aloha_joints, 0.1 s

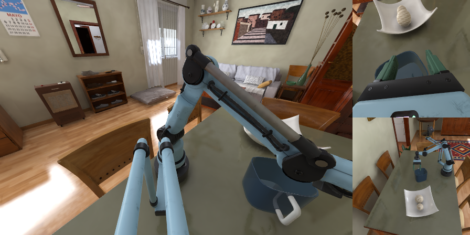R joints 42 23 120 52 94 87, 411 -141 930, 47 64 -61, 80 -59 0, 72. Camera 4 -350 1235, 4 86 -52, 100 -5 0
[0.730, 0.408, 2.088, 0.913, 1.644, 1.514, 0.76]

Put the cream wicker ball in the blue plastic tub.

[0.583, 0.356, 2.089, 0.920, 1.496, 1.633, 1.00]
